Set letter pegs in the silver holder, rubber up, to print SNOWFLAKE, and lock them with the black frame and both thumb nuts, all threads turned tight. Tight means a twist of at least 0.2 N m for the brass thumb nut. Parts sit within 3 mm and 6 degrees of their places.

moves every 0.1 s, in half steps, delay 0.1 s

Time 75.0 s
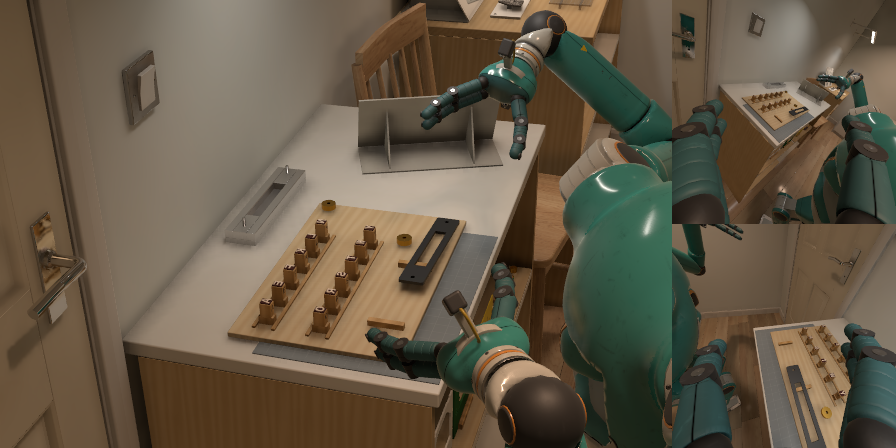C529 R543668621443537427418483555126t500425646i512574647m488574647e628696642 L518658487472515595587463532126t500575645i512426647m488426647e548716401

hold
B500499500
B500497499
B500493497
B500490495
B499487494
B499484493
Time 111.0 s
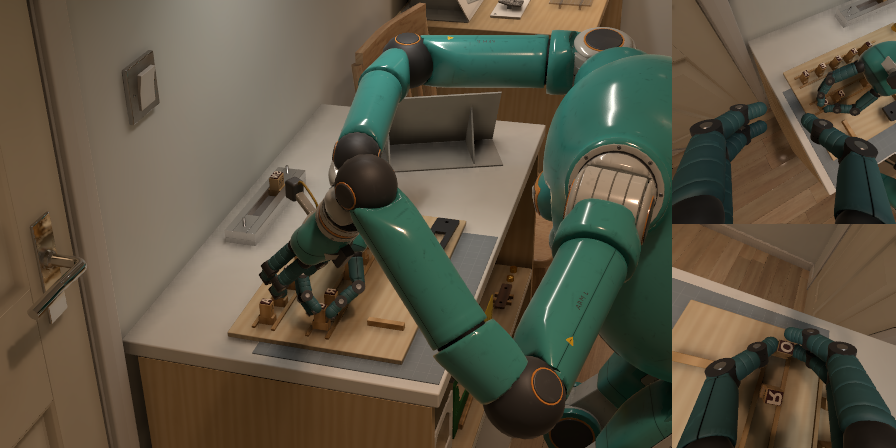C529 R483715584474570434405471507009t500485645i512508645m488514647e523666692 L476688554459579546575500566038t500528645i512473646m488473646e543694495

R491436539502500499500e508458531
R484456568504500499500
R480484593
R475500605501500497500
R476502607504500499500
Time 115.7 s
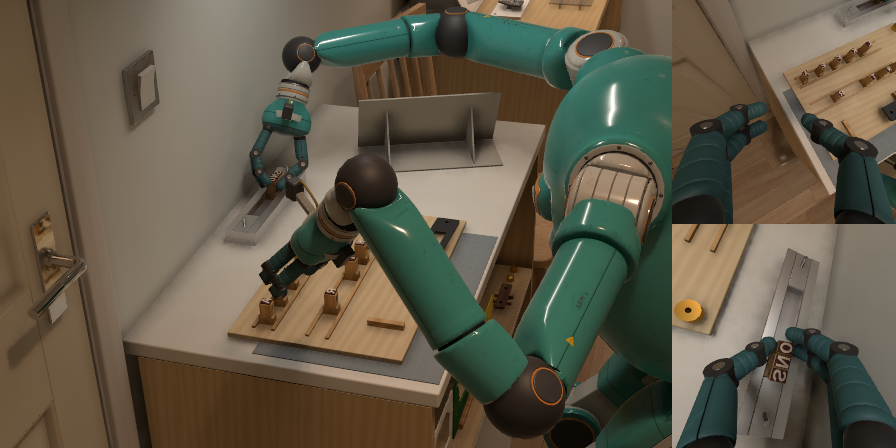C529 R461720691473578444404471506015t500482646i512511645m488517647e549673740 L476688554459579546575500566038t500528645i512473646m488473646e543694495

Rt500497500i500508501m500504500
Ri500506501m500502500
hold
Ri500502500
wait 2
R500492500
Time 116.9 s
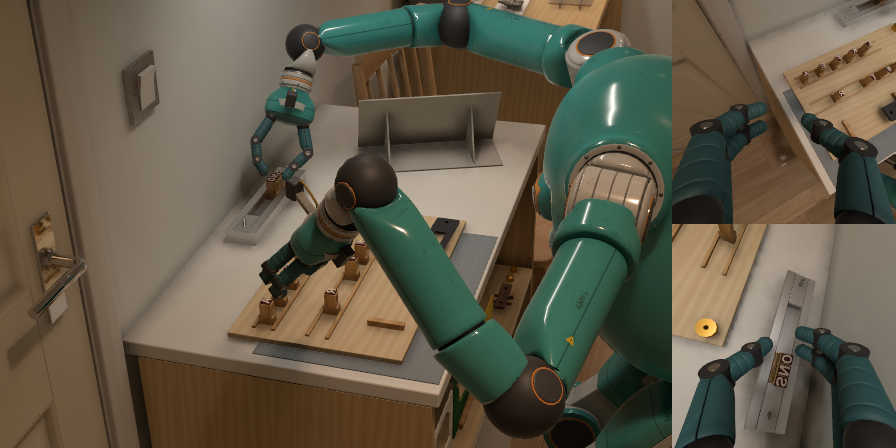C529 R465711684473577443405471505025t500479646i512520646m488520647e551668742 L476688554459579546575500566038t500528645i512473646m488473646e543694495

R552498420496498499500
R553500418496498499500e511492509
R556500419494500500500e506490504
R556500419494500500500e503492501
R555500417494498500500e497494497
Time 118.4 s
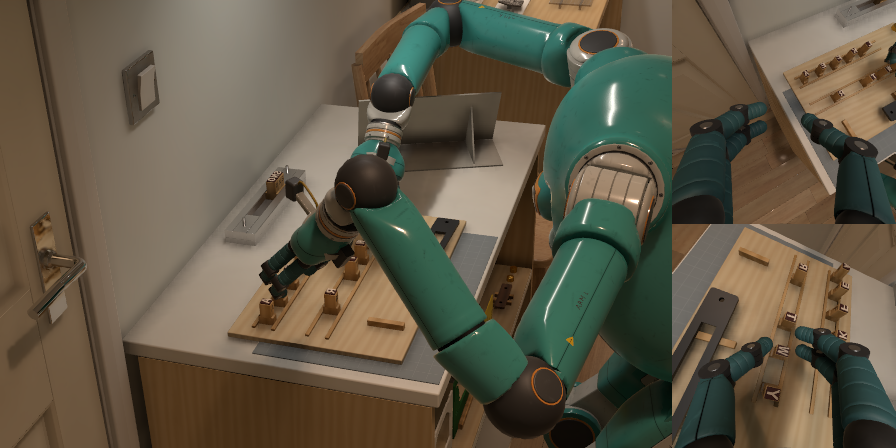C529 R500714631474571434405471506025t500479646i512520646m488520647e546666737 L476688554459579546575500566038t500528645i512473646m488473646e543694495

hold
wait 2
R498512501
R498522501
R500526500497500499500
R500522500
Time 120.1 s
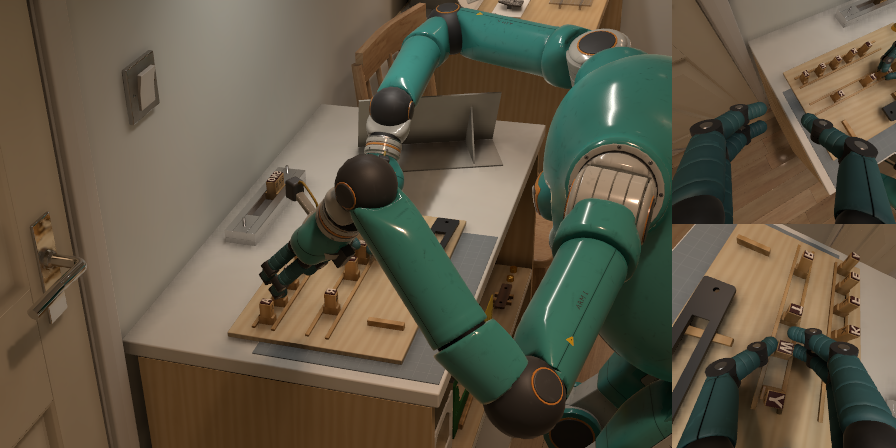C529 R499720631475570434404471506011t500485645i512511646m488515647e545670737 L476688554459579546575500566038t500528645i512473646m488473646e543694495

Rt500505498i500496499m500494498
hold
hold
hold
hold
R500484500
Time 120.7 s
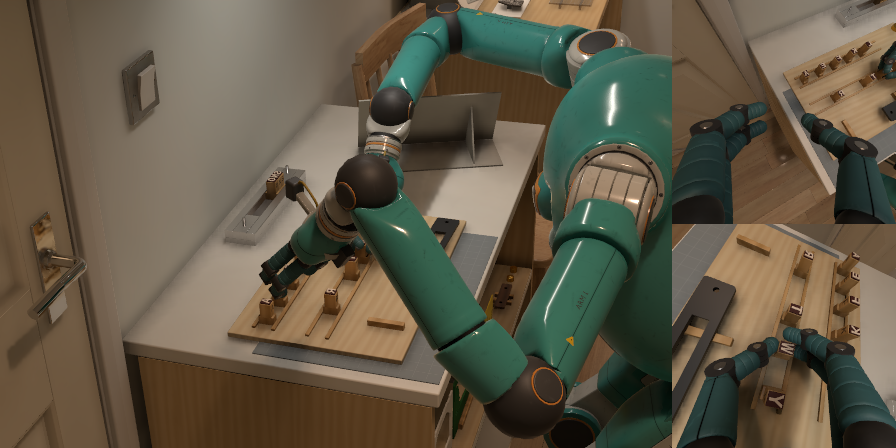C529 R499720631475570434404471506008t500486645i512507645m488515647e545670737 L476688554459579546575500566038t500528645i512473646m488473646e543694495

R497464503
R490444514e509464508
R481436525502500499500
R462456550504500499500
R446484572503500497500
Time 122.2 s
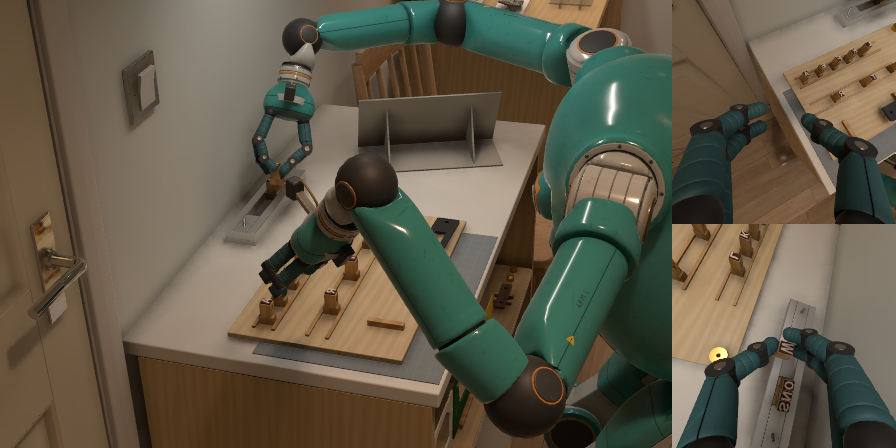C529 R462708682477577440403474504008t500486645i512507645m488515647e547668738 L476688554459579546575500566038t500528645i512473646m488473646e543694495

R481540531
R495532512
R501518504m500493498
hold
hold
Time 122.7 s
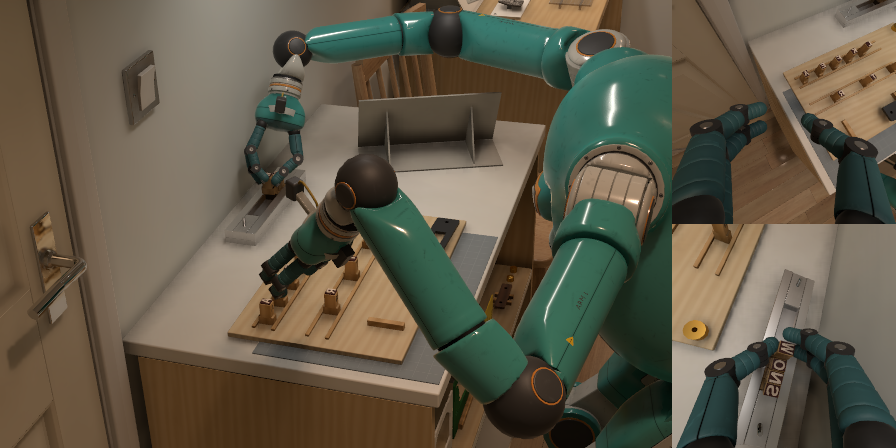C529 R459715686477578441403475504008t500486645i512507645m488515647e546671737 L476688554459579546575500566038t500528645i512473646m488473646e543694495

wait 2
R499502498501502502500
R501504496503502503500
R501508497
R500508500501500502500
R501510502
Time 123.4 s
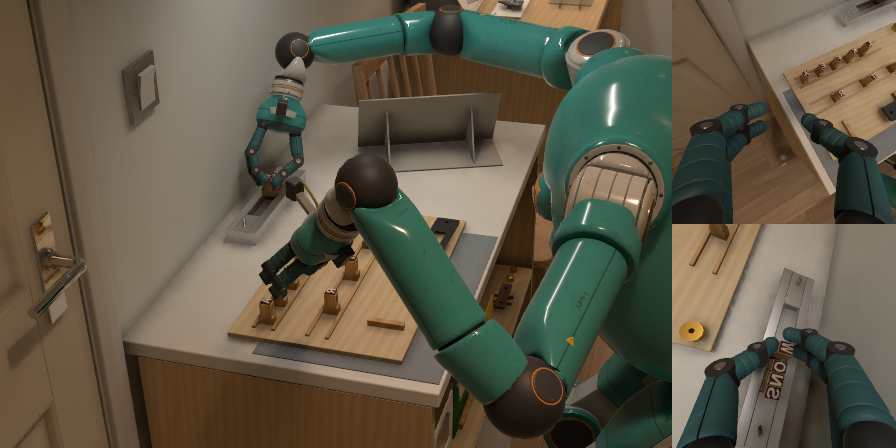C529 R459716686475578443404473505008t500486645i512507645m488515647e546671738 L476688554459579546575500566038t500528645i512473646m488473646e543694495

R501508504
R501508504
R501508504t500503500m500493497
R501510504
R501510504
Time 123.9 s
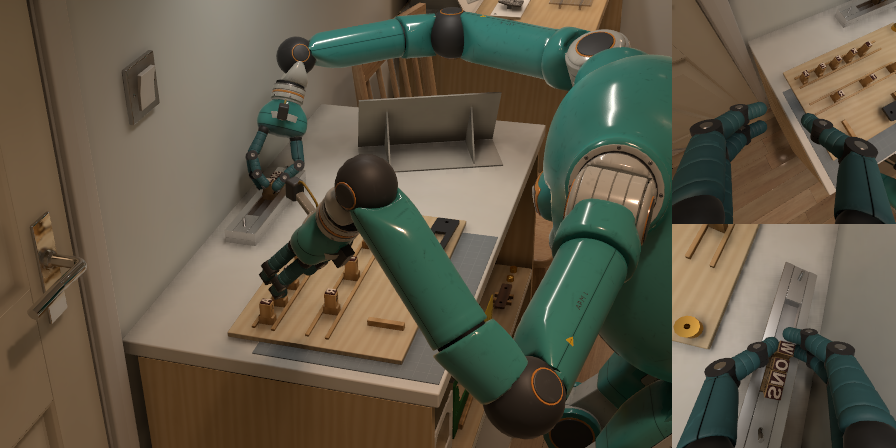C529 R460719687475578442404473505008t500485645i512507645m488514647e547673738 L476688554459579546575500566038t500528645i512473646m488473646e543694495

R501508502
hold
hold
hold
Rt500502499m500497499
Rt500499500m500499500
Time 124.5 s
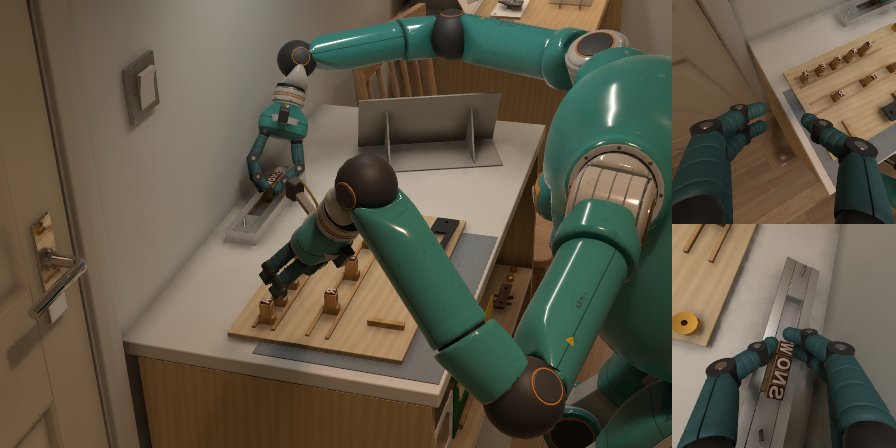C529 R460720687475578442404473505008t500485646i512507645m488514647e547673738 L476688554459579546575500566038t500528645i512473646m488473646e543694495

Rt500498500i500502500m500501500
Rt500497500i500503500m500503500
Rt500496500i500505500m500504500
Rt500495500i500510501m500506500
Ri500510501m500503500
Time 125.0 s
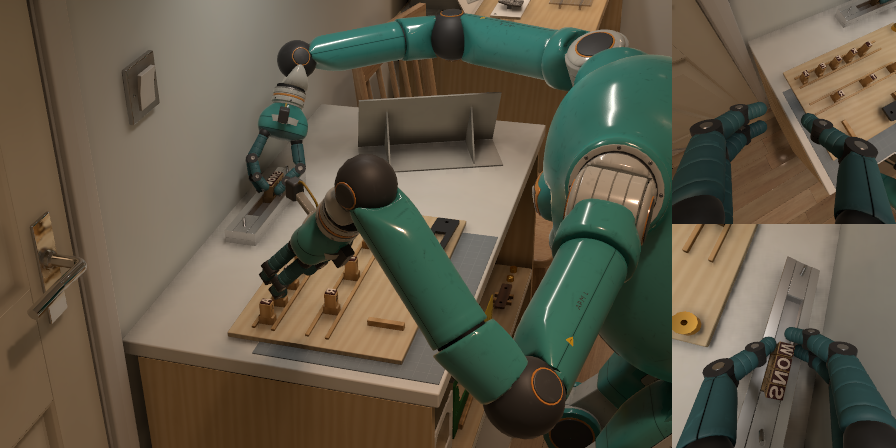C529 R460720687475578443404473505016t500481646i512511645m488518647e547673738 L476688554459579546575500566038t500528645i512473646m488473646e543694495

hold
Rt500498500
Ri500502501
hold
Ri500501500
R500492500
R500476500
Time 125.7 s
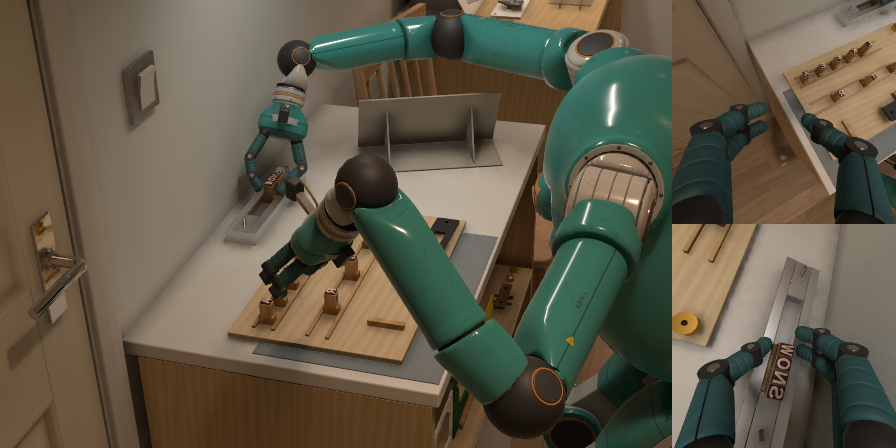C529 R460720687475578442404473505025t500478645i512520647m488521647e547673738 L476688554459579546575500566038t500528645i512473646m488473646e543694495

R502460487
R505454465
R509464438498500501500t500501500e496476495
R512482414496500501500
R515496403496500501500
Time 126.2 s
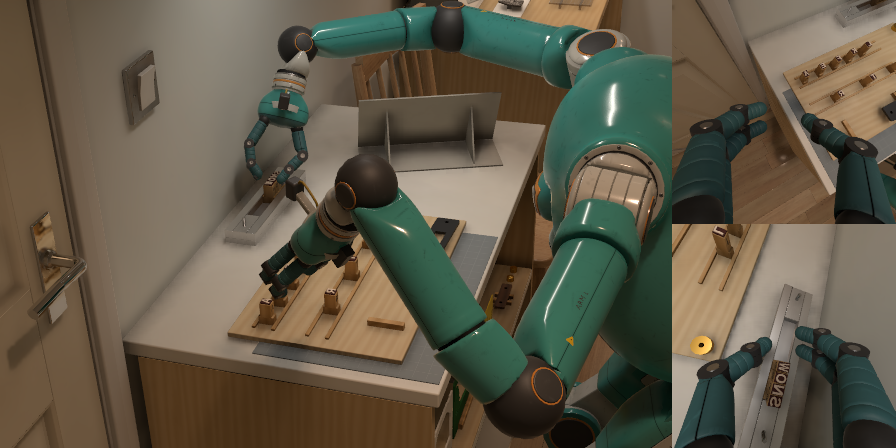C529 R461710677475577442404472505025t500478646i512520647m488521647e546668737 L476688554459579546575500566038t500528645i512473646m488473646e543694495

R515502398496498499500
R516500400494498500500e480498477
R516500400494500502500
R518500400496500501500
R515500398496500501500
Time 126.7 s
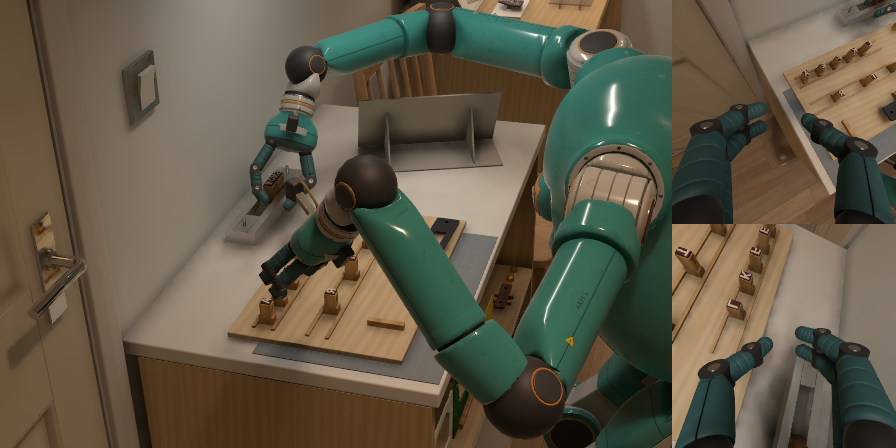C529 R466710649474575438404472506025t500479645i512520647m488521647e539668729 L476688554459579546575500566038t500528645i512473646m488473646e543694495

R516500400494500502500e469494457
R516502400
R515500405496498501500
R515502409496498501500
R509510432496500501500
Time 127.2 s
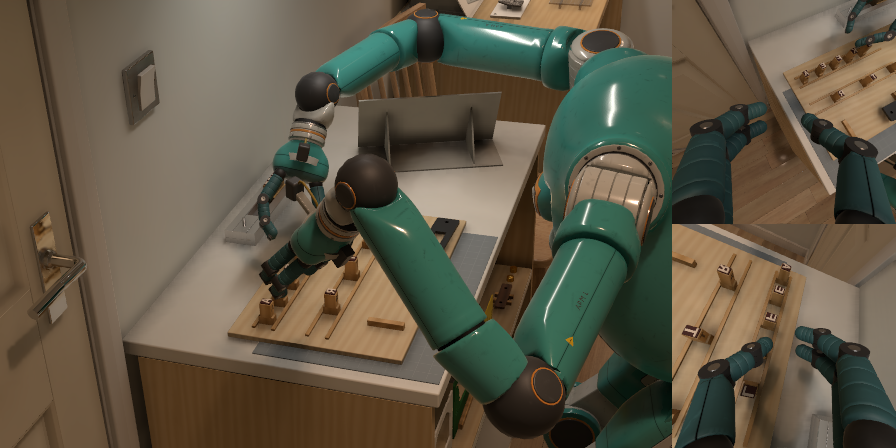C529 R470710622475572435404472506025t500479645i512520647m488521647e531667716 L476688554459579546575500566038t500528645i512473646m488473646e543694495

R507520462
R503520484
hold
R500502500
hold
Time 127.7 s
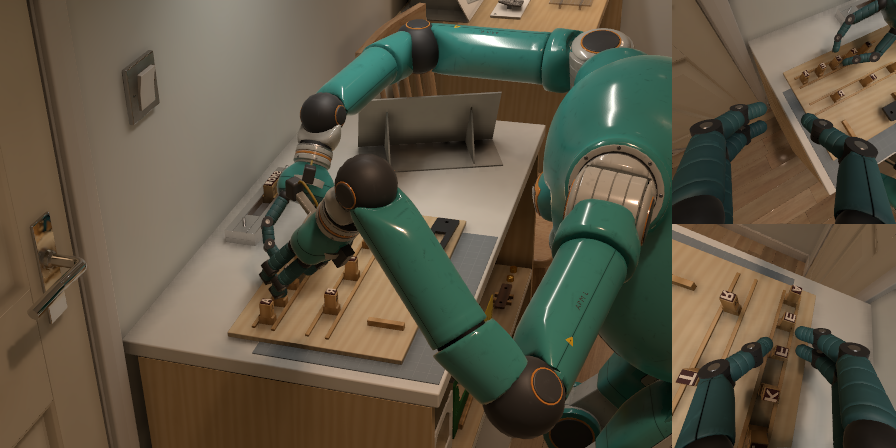C529 R471714614474571435404471507025t500479645i512520647m488521647e529669713 L476688554459579546575500566038t500528645i512473646m488473646e543694495

hold
hold
R500510500e500500500
R501522502e500504500
R503526501
R503522501498498501500
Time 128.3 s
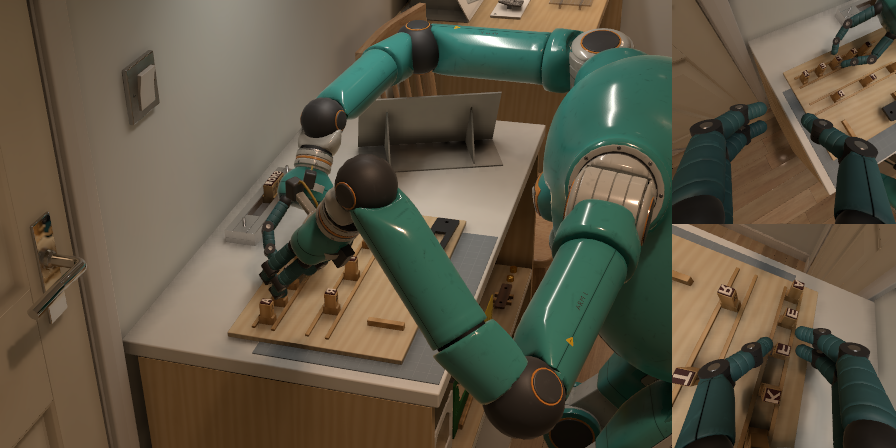C529 R471717614474571435404471506025t500479645i512520647m488521647e529669713 L476688554459579546575500566038t500528645i512473646m488473646e543694495

R500512500
hold
R500500500
Rt500504500i500496500m500495500
Rt500505500i500495500m500494500
Rt500505500i500495500m500494500
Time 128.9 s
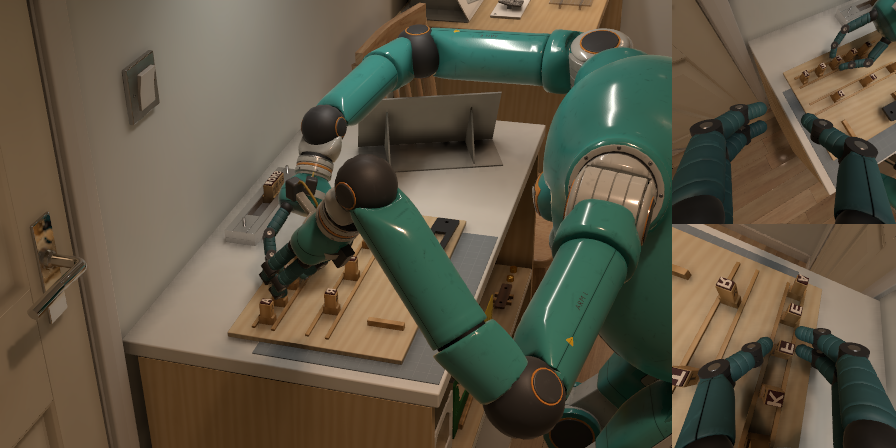C529 R471719614475570434404471506021t500481645i512519647m488518647e530671713 L476688554459579546575500566038t500528645i512473646m488473646e543694495

Rt500505500i500495500m500494499
Rt500505500i500495500m500495499
Rt500501499i500499500m500498499
Rt500504498i500499499m500495498
Rt500505498i500498499m500494498
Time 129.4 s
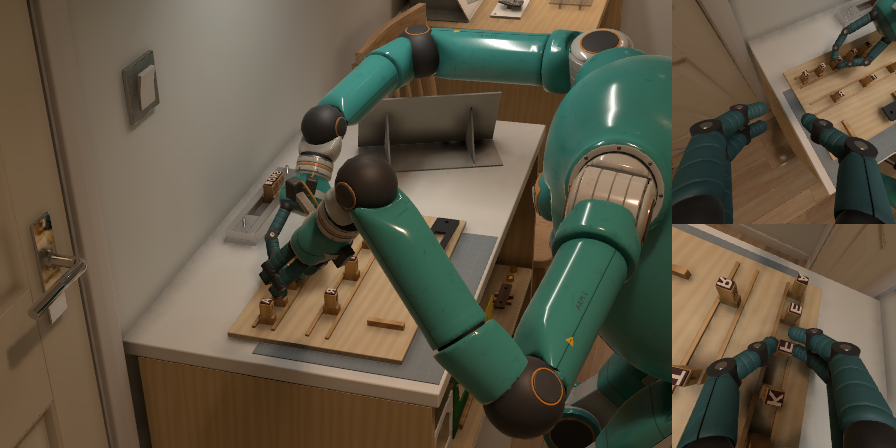C529 R471719614475570434404471506012t500485646i512513647m488515647e530671713 L476688554459579546575500566038t500528645i512473646m488473646e543694495

Rt500506498m500494498
hold
Rm500493498
hold
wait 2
R500484500
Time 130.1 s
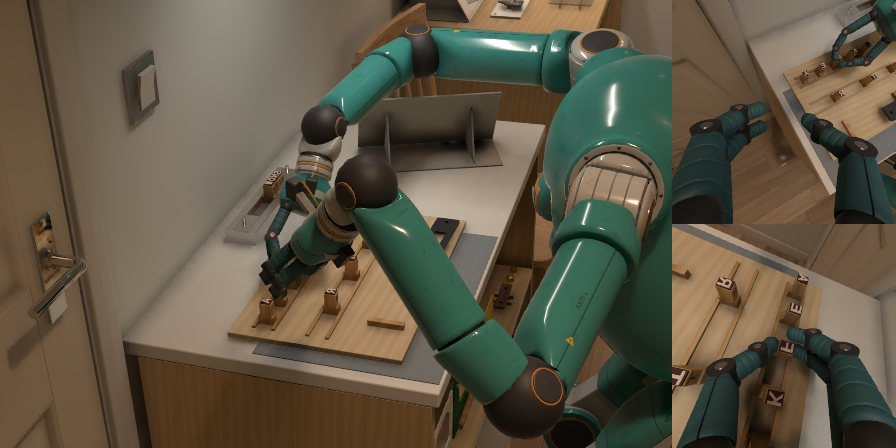C529 R471719614475570434404471506010t500486645i512511646m488515647e530671713 L476688554459579546575500566038t500528645i512473646m488473646e543694495

R499464503
R497444516
R494436533502500499500
R487454563504500499500
R481484590504500499500e526492546
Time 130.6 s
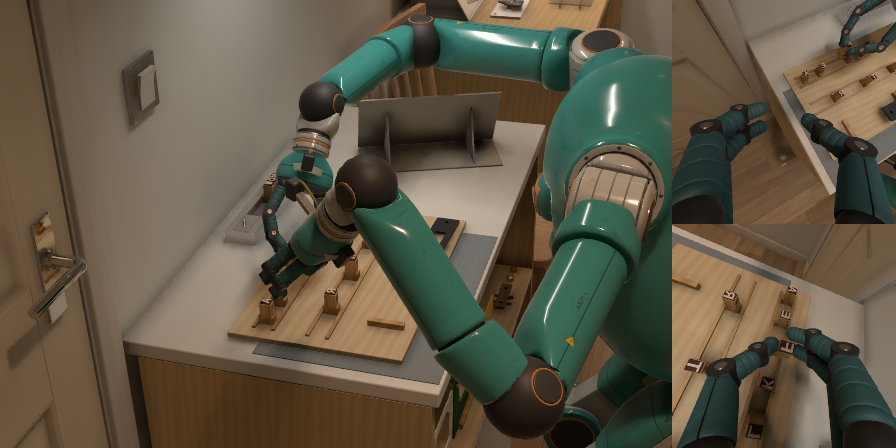C529 R470707620475571434404471506010t500486645i512511646m488515647e532666718 L476688554459579546575500566038t500528645i512473646m488473646e543694495

R478498602504500499500e528498548
R477500604506500498500e529500543
R479500604
R478500602503502497500
R478502602505502496500
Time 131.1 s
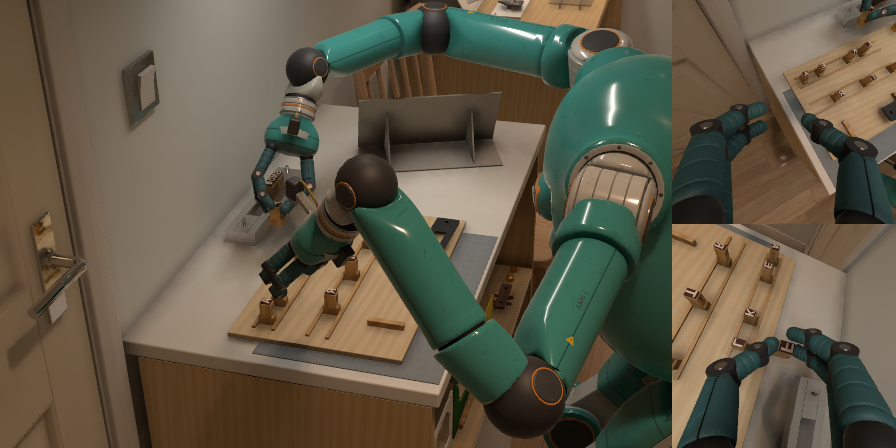C529 R465706648475574437404472505010t500486645i512511646m488515647e539667730 L476688554459579546575500566038t500528645i512473646m488473646e543694495

R478500602506500498500
R477500604506500498500
R478502602e511496513
R483520585504500499500
R489536563
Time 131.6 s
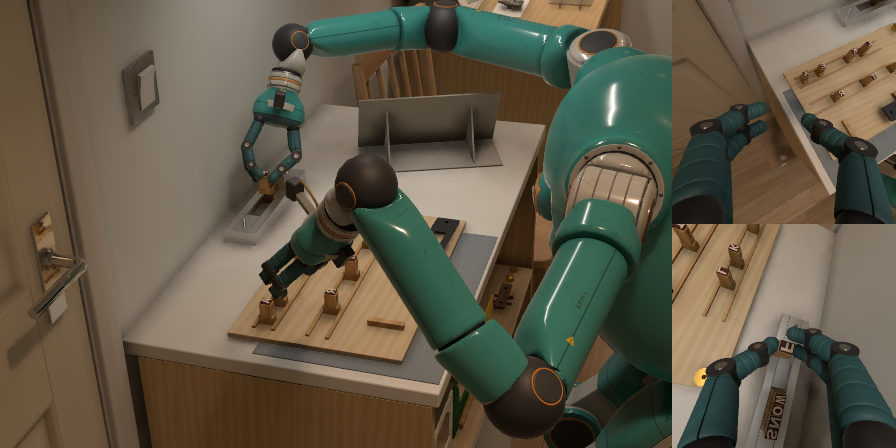C529 R459707676476577440404473504010t500486645i512511646m488515647e543667735 L476688554459579546575500566038t500528645i512473646m488473646e543694495

R495542535
R499534515
R501520504
hold
hold
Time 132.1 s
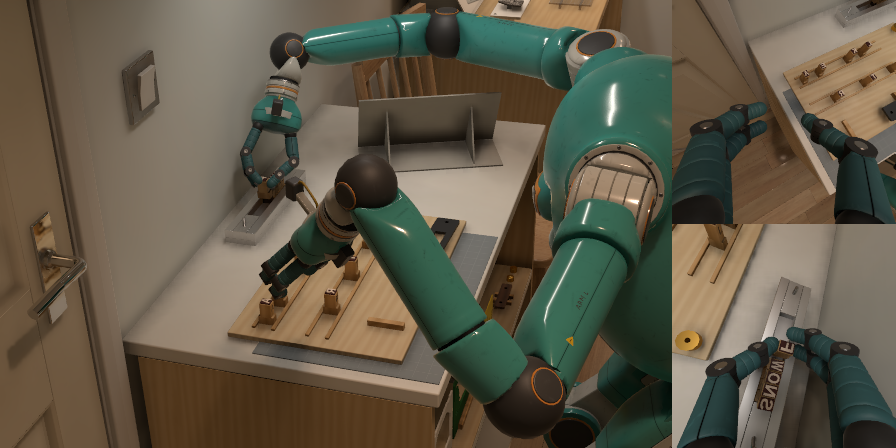C529 R458715683476577441404474504010t500486645i512511646m488515647e544671735 L476688554459579546575500566038t500528645i512473646m488473646e543694495

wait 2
R502502499503500501500
R504504499504502505500
R504506499504502505500
R503508501503500503500
R500510500
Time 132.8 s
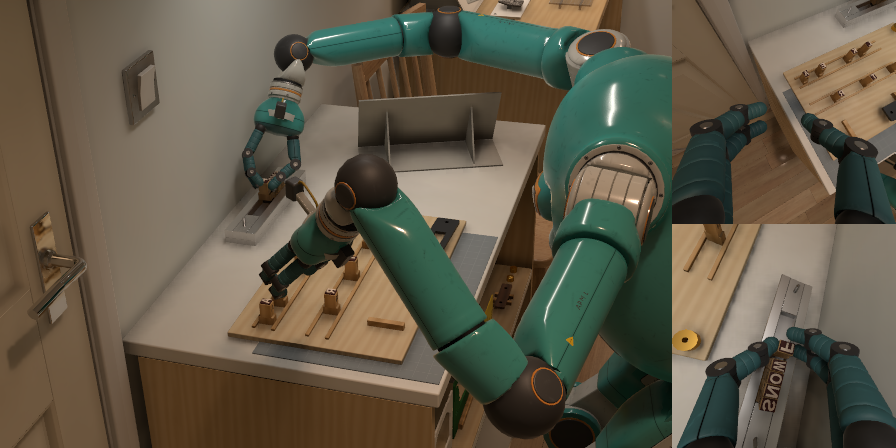C529 R458716683474578443404471504010t500486645i512511646m488515647e545671737 L476688554459579546575500566038t500528645i512473646m488473646e543694495

R501510502
R501508504
R502508506
R501510504
R501510502
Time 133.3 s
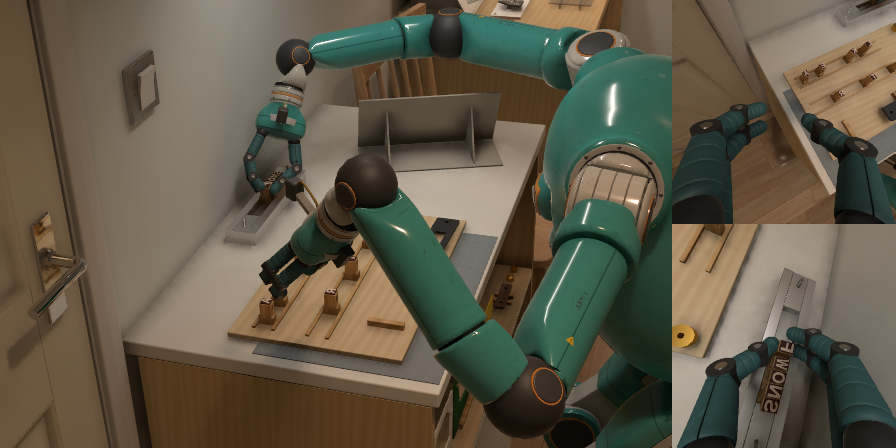C529 R459719684474578444404471504010t500486645i512511646m488515647e546673737 L476688554459579546575500566038t500528645i512473646m488473646e543694495

R501508502
hold
Rt500503499m500492497
hold
hold
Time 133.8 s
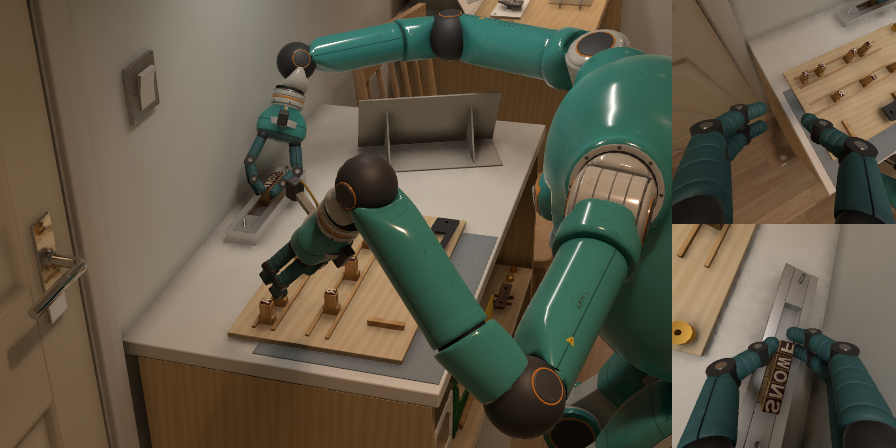C529 R459720684474578444405470504010t500486645i512511646m488515647e546673737 L476688554459579546575500566038t500528645i512473646m488473646e543694495

Rt500502500m500496499
Rt500501500m500500501
Rt500499500i500502500m500502500
Rt500497499i500503500m500503499
Rt500496499i500505500m500503499
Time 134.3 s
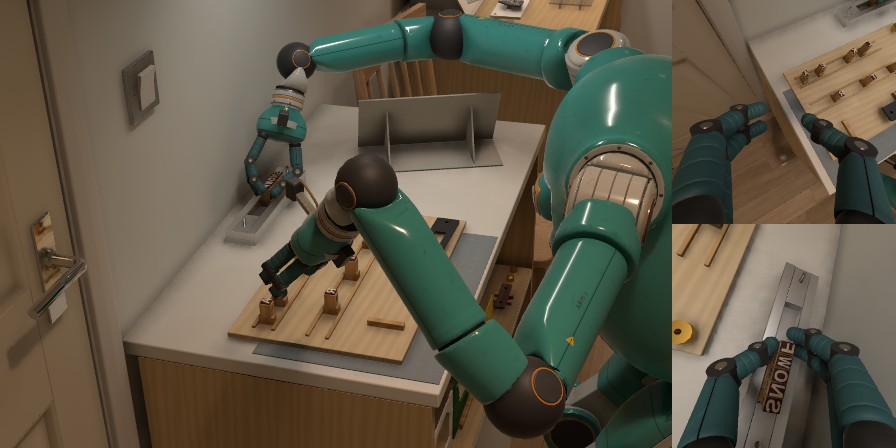C529 R459720684474578444404471504011t500486646i512511646m488517648e546673737 L476688554459579546575500566038t500528645i512473646m488473646e543694495

Rt500494500i500507501m500505500
Rm500503500
Ri500504501
Ri500503500
hold
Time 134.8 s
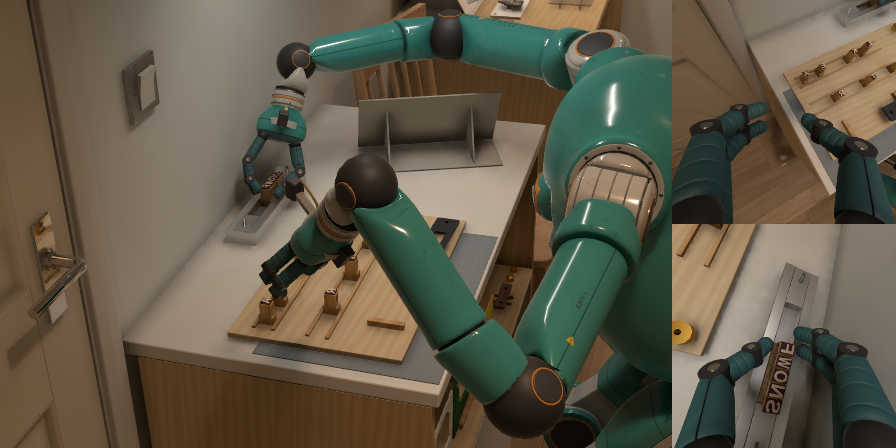C529 R459720684474578444404471504024t500479645i512520646m488521647e546673737 L476688554459579546575500566038t500528645i512473646m488473646e543694495

R500492500
R500476500
R505462488
R515456468498500501500
R526464443496500499500e506476506
R534482424494500500500e503484503
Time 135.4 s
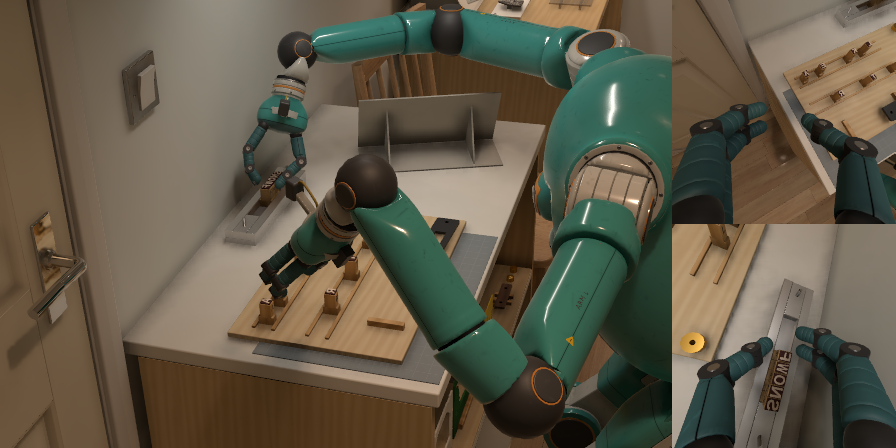C529 R461712679473578443405470504025t500479645i512520646m488521647e547668738 L476688554459579546575500566038t500528645i512473646m488473646e543694495

R541496411494500500500e500494500
R542500409492500501500e494498496
R542504409491500499500e494500494
R542500409492500501500
R541500411494498500500
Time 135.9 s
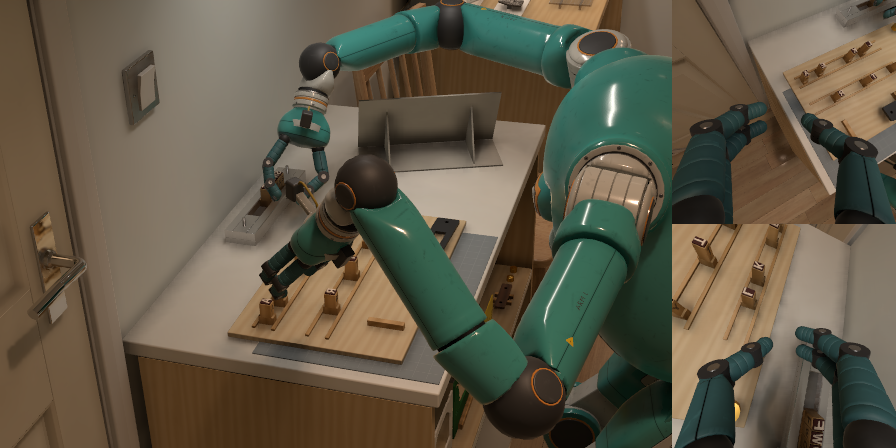C529 R472710655473574438405471506025t500479645i512520646m488521647e546667737 L476688554459579546575500566038t500528645i512473646m488473646e543693495

R539502418494498500500
R528508438494500500500
R516520465
R506520486
R503510495
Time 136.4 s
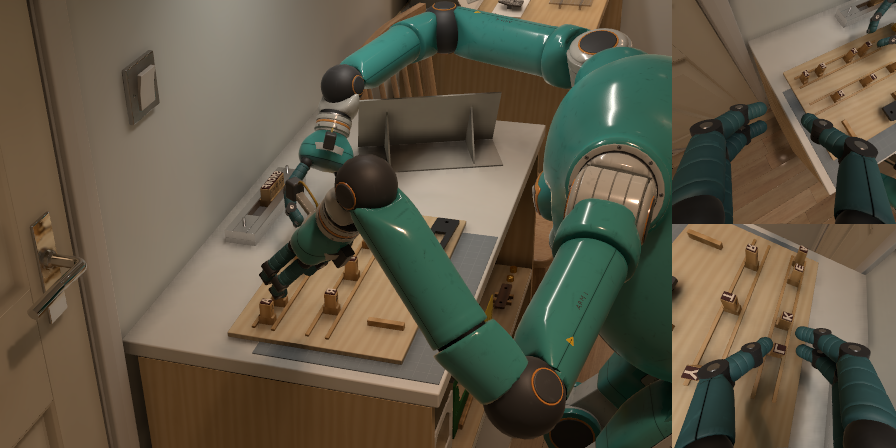C529 R479713638474571435404471507025t500479645i512520646m488521647e542669733 L476688554459579546575500566038t500528645i512473646m488473646e543694495

hold
hold
hold
hold
R500512500
R500522500
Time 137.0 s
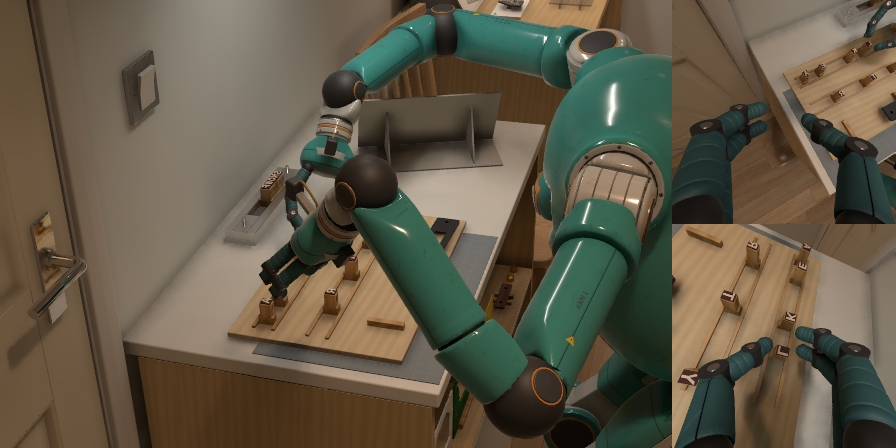C529 R479715638474571435404471507025t500479645i512520646m488521647e542670733 L476688554459579546575500566038t500528645i512473646m488473646e543694495

R500526500e500508500
R499522503498500501500e500506500
R501512502
hold
R500500500
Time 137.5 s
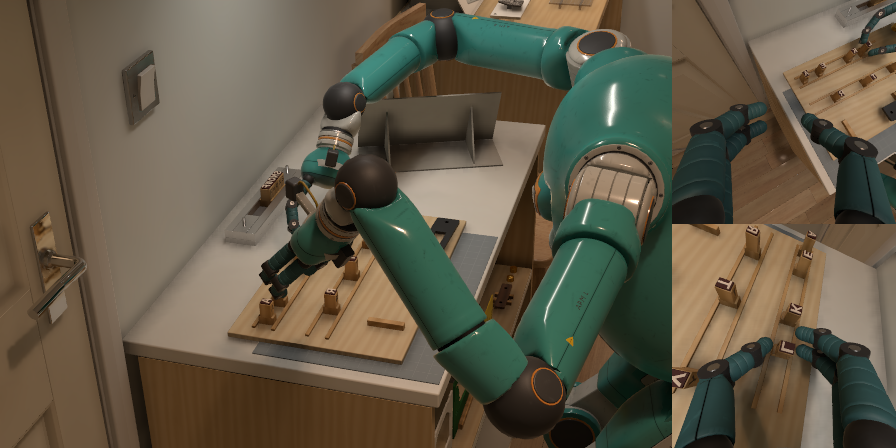C529 R479719638474570434405471507025t500479645i512520646m488521647e543671734 L476688554459579546575500566038t500528645i512473646m488473646e543694495

Rt500503500i500496500m500495499
Rt500509500i500490500m500494499
Rt500504500i500494500
Rt500504500i500495500m500495500
Rt500501500i500499500m500501500
Rt500504499i500498499m500498499
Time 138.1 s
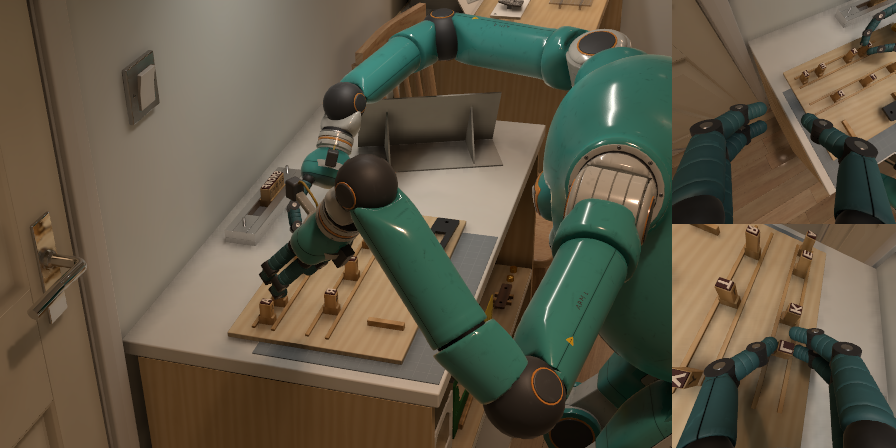C529 R479719638474570434405471507013t500485645i512513646m488516647e542671734 L476688554459579546575500566038t500528645i512473646m488473646e543694495

Rt500505498i500497499m500497499
Rm500496499
Rm500495499
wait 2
Ri500499500m500494498
hold
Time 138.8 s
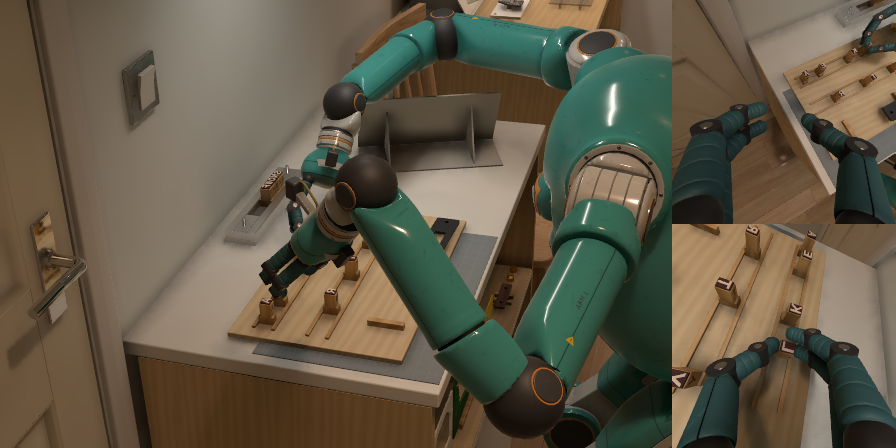C529 R479719638474570434405471507009t500487645i512510645m488516647e542671734 L476688554459579546575500566038t500528645i512473646m488473646e543694495

hold
R500484500
R499464503
R490444514502500499500
R481436531504500499500
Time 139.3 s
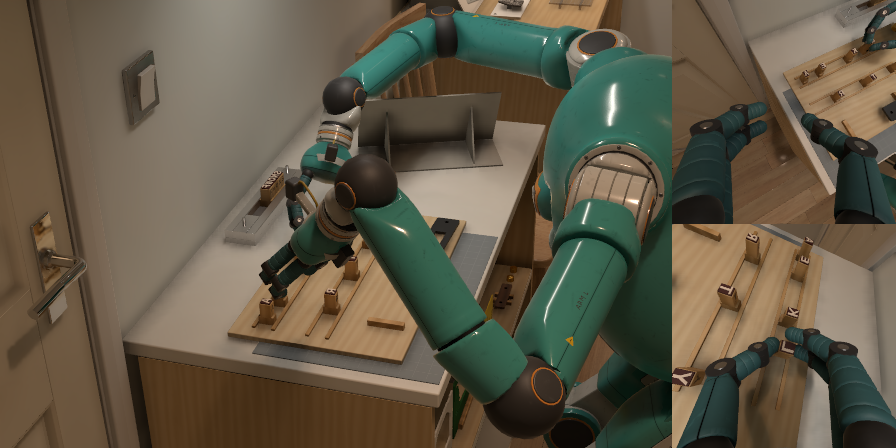C529 R479714639474571434405471507009t500487645i512509645m488516646e543668734 L476688554459579546575500566038t500528645i512473646m488473646e543694495

R466456557504500499500
R453484581506500498500
R446498593506500498500
R446500593508500498500e503500503
R448500593508500498500e497496497
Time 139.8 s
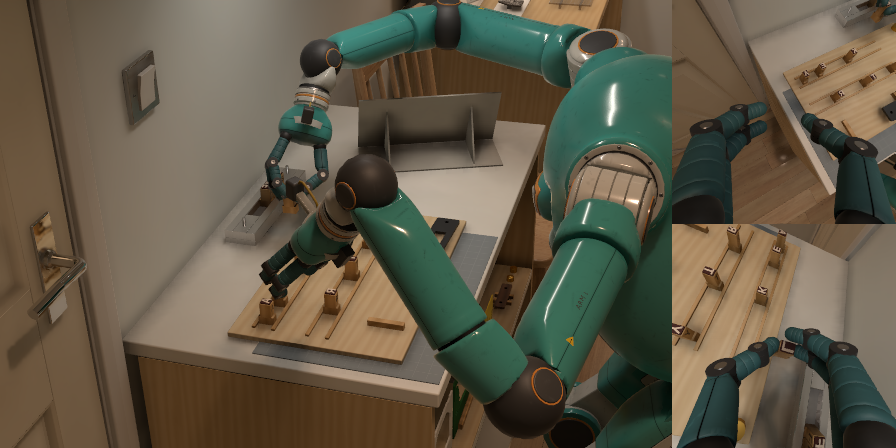C529 R468706658475574438404472506009t500487645i512509645m488516646e545667736 L476688554459579546575500566038t500528645i512473646m488473646e543694495

R449502588508500498500e490500489
R456518577506500498500e490508489
R469536560504500501500
R485542537
R496534514
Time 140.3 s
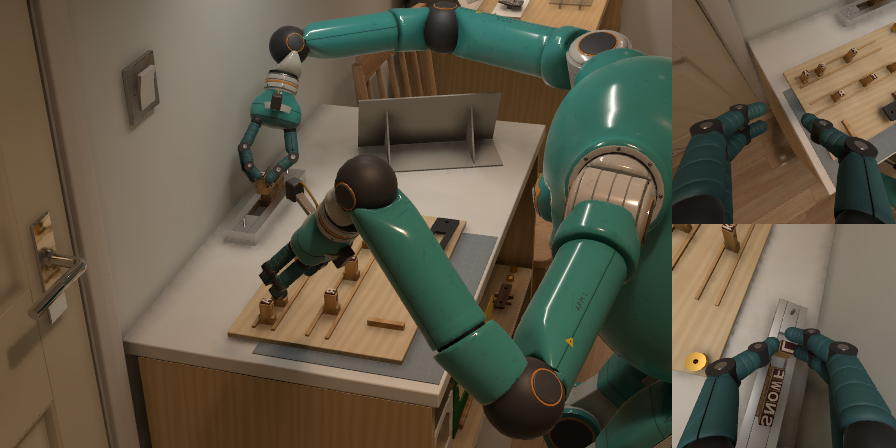C529 R457711679476577441404473504009t500487645i512509645m488516646e543670734 L476688554459579546575500566038t500528645i512473646m488473646e543694495

R501520502
hold
hold
R500500500
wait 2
R502502499503502501500
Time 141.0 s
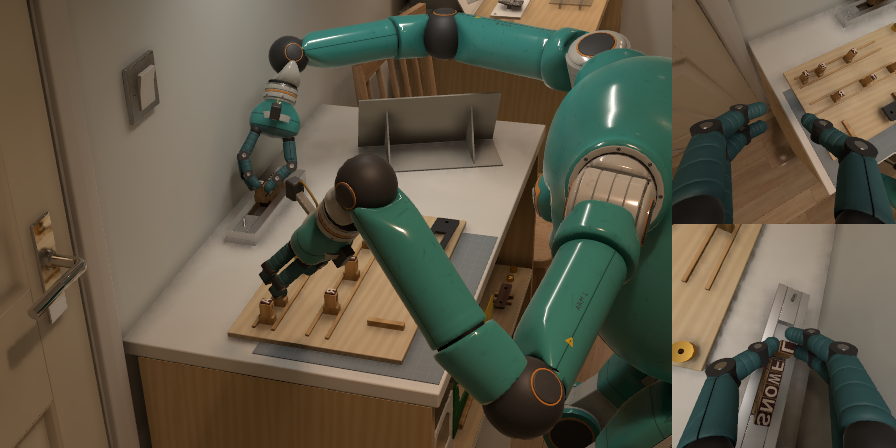C529 R457715680475577441404473504009t500487645i512509645m488516646e543671734 L476688554459579546575500566038t500528645i512473646m488473646e543694495

R504504499504502505500
R504504501504502505500
R503506501501502504500
R501508502
R501510502
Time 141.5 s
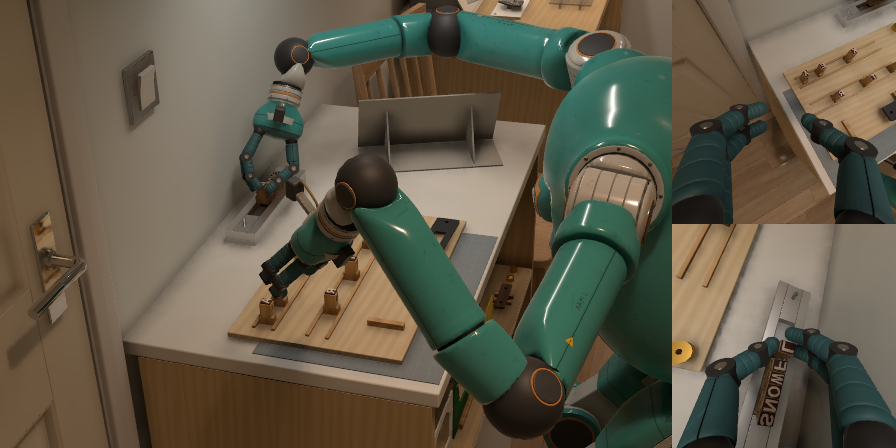C529 R457716680472578444405469505009t500487645i512509645m488516646e545671736 L476688554459579546575500566038t500528645i512473646m488473646e543694495

R501510504
R502510506
R502510506
R501510502
R500508500
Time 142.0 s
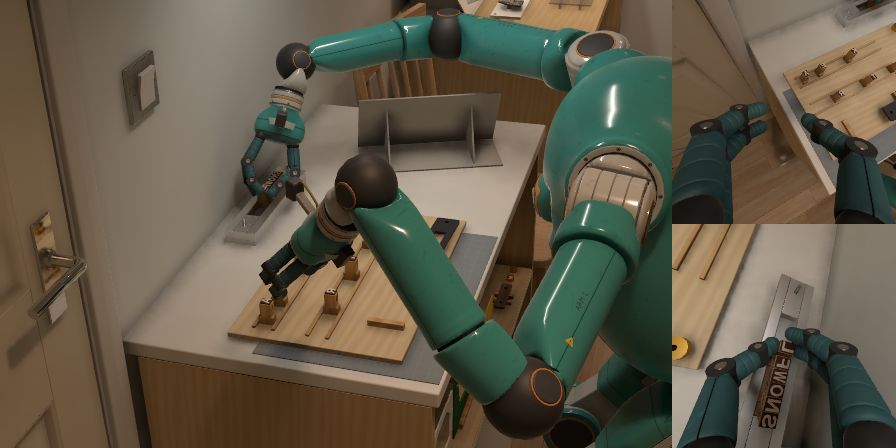C529 R458719681472578444405469505009t500487645i512509645m488516647e545673737 L476688554459579546575500566038t500528645i512473646m488473646e543694495

hold
hold
Rt500502500m500495498
Rt500501500m500498500
Rt500499500i500501500m500501500
Rt500498500i500503500m500502500
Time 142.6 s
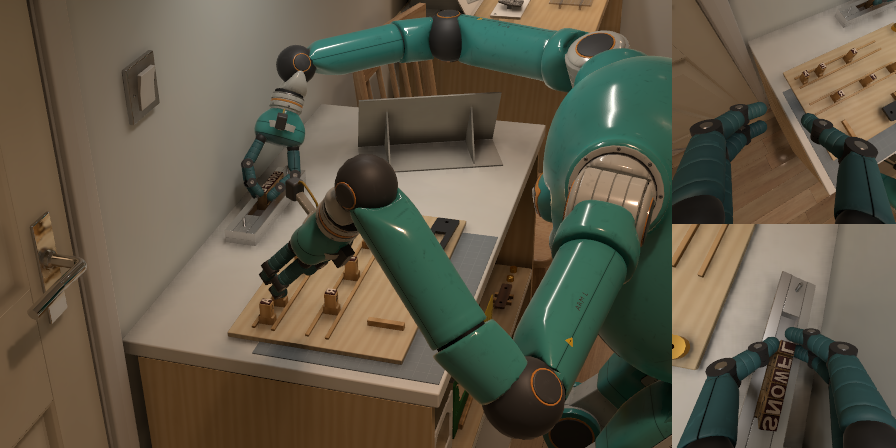C529 R458720681472578444405469505010t500486645i512509645m488516647e545673737 L476688554459579546575500566038t500528645i512473646m488473646e543694495

Rt500496500i500504500m500503500
Rt500496500i500505500m500504500
Rt500495500i500508501
Ri500507501m500501500
Rt500497500
